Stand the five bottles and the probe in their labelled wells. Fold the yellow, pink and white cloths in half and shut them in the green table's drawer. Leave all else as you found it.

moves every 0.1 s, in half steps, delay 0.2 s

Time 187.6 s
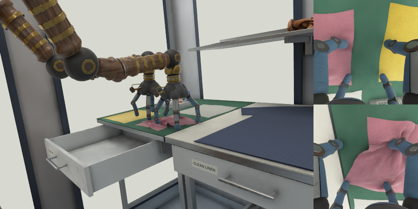C510 R516566510500600500508500600164t500411679i588500679m499594678r412500679e439493438 L483563552493599508400493507129t500575679i574500679m500426679r426500679e393490502

Ri507501500m500499501r496500500
Ri507501499m500498501r501500500
Rt500497500i508501499m500500501r501500500
Ri508500499m500501500
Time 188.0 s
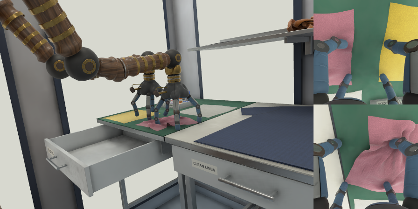C510 R516566509500600500508500600166t500408679i592500679m500594679r405500679e439493438 L483563552493599508400493507129t500575679i574500679m500426679r426500679e393490502

Ri506500499r499500500
hold
Ri501500499
hold
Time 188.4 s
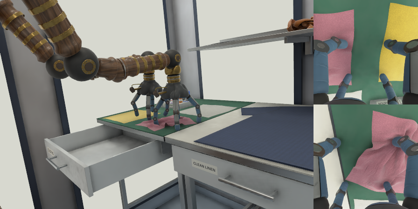C510 R516566509500600500508500600170t500405679i599501678m500595679r405500679e439493437 L483563552493599508400493507129t500575679i574500679m500426679r426500679e393490502

Ri499499500
Ri497499501
R499498499499500499500
R496496499498500496500i497500501
R494494500498500493500
R494492500498498490500i497500500
R494490497500498489500
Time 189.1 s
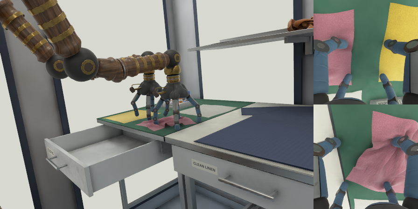C510 R515566509502600500508500600170t500405679i596500679m500595679r405500679e438494437 L483563552493599508400493507129t500575679i574500679m500426679r426500679e393490502

R494490497501500487500
R497490494500502489500i498500500
R500494492498500493500
R502498489i500500501
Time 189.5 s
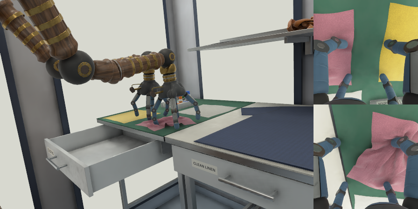C510 R515564509510600500507500600170t500405679i595500678m500595679r405500679e435496434 L483563552493599508400493507129t500575679i574500679m500426679r426500679e393490502

R507498487500500497500
R508498486
R506500484i498498500
R506500484
